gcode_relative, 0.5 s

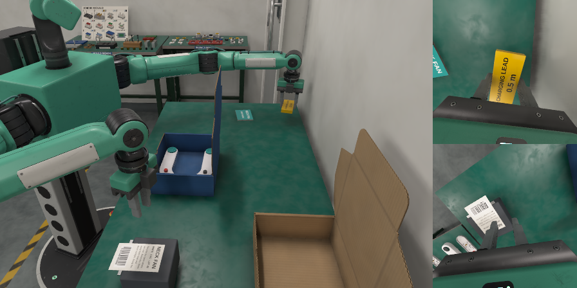R 530 -299 173, 0 0 -100, 3 100 0, 28. L 722 591 77, 0 0 -100, 100 7 0, 49. Base. Camera 898 -743 687, -31 79 -53, 93 36 -1

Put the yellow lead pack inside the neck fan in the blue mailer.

T2 G91 G1 X-75.4 Y-55.0 Z51.0 A-0.1 B0.3 C2.1 S45.2
